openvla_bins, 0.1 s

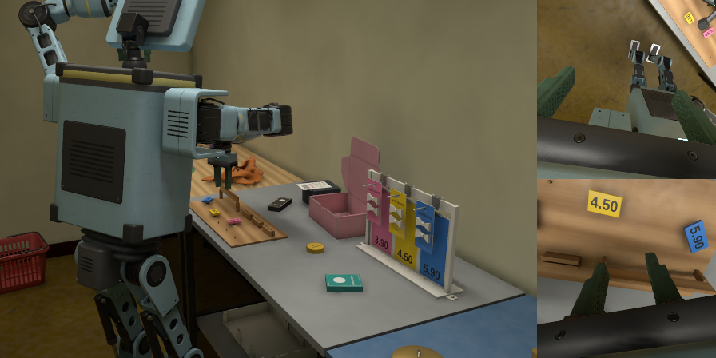R -164 21 2178, 1 96 27, -73 -18 66, 42. L -455 -410 2046, 0 96 29, 84 15 -52, 110. Base. Camera 747, 0 -96 -28

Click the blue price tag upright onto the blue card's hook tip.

117 129 143 127 117 125 98 128 128 128 128 128 128 255 128 128 128
